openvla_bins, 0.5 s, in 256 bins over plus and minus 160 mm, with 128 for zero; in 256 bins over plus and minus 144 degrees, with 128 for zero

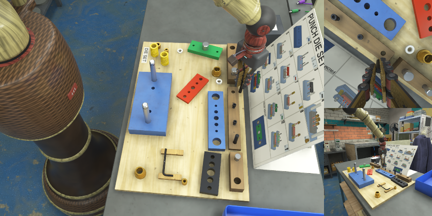R 292 -92 1035, 6 55 84, -56 -67 48, 9. Base. Camera 1774, -5 -54 -84

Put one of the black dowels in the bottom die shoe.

69 101 89 128 123 120 0 128 128 128
